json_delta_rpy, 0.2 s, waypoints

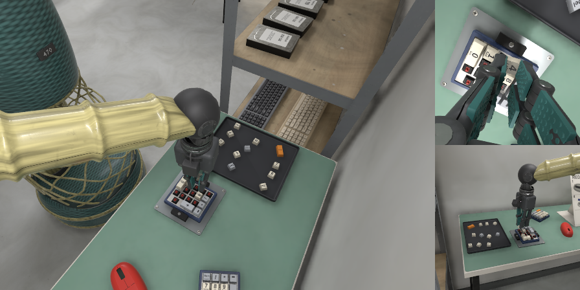R 756 -151 85, 0 0 -100, 99 13 0, 14. Camera 905 -425 658, -21 55 -81, 92 39 3

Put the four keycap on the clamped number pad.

{"arm": {"position": {"x": -9.4, "y": -9.8, "z": -11.6}, "rotation": {"roll": 0.0, "pitch": 0.0, "yaw": -10.6}, "grip": 0.00}}
